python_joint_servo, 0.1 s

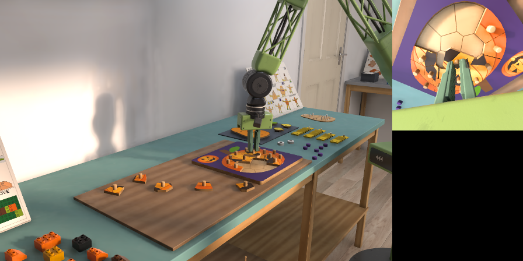R joints 12 33 126 0 21 -98, 669 -127 60, 1 0 -100, 100 -5 1, 11. Torso joints 557. Base. Camera 1195 1026 497, -26 -93 -28, -96 27 0
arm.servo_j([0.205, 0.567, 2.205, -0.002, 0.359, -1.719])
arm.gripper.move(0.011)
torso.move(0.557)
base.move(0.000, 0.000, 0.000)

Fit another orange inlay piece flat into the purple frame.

arm.servo_j([0.225, 0.556, 2.253, 0.008, 0.330, -1.844])
arm.gripper.move(0.008)
